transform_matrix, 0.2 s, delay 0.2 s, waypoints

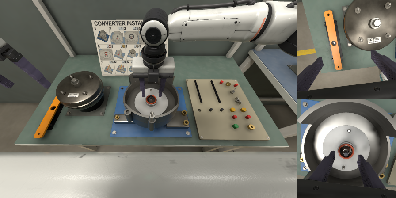R 415 -15 133, 0 0 -100, -1 -100 0, 60. L 399 436 213, 0 0 -100, -1 -100 0, 128. Base. Head 0 57. Camera 140 0 517, 54 0 -84, 0 -100 0
right matrix: 1.000 -0.010 0.003 0.415 -0.010 -1.000 0.002 -0.015 0.003 -0.002 -1.000 0.133; gripper: 0.060
left matrix: 1.000 -0.009 0.000 0.399 -0.009 -1.000 -0.004 0.436 0.000 0.004 -1.000 0.213; gripper: 0.128
base: 0.000 0.000 0.000
head: -0.002 1.000

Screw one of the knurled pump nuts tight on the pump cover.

right matrix: 1.000 -0.007 0.002 0.393 -0.007 -1.000 -0.002 -0.112 0.002 0.002 -1.000 0.134; gripper: 0.042
left matrix: 1.000 -0.002 0.000 0.399 -0.002 -1.000 -0.014 0.435 0.001 0.014 -1.000 0.213
base: 0.001 0.000 0.000
head: 0.000 0.999
